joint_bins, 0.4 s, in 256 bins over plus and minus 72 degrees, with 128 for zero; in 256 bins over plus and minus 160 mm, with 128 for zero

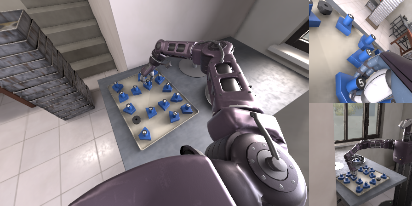R joints 90 36 -109 63 137 -64 -85, 552 -142 48, 0 0 -100, -11 99 0, 19, tips 12 23 104, 20 55 105, 6 55 105, -8 34 55, -18 33 50. Torso joints 622. Base. Head -20 57. Camera 117 -26 509, 51 -18 -84, -34 -94 0

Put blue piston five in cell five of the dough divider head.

131 129 129 130 127 126 131 11 128 130 128 128 126 128 128 128 128 128 128 125 129 128 126 128 128 128 128 128 128
